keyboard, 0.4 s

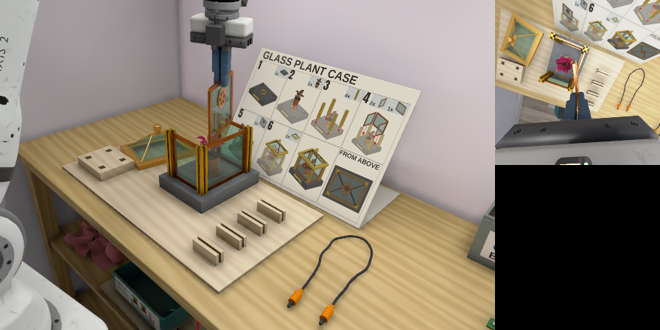R -41 265 801, 0 100 0, 95 0 -30, 3. Camera 563, 2 50 87, 100 -4 0

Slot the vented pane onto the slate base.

> a43 w60 e16 x3
